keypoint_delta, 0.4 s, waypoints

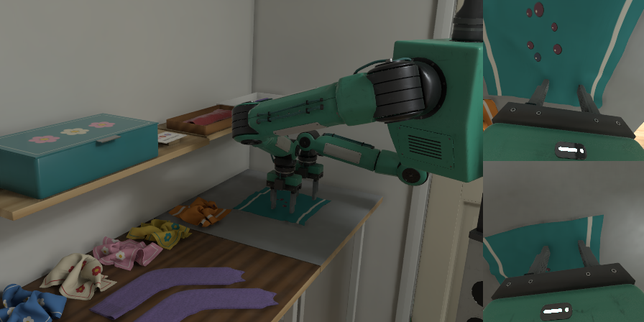R 253 666 1755, 1 100 0, 87 -1 -49, 58. L 159 665 1625, 0 100 0, 87 0 -50, 58. Base. Camera 689, 1 30 96, 100 -3 0

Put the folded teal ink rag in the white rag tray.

R492510500500499501500500501 L507510494500500500500501501 B500500500
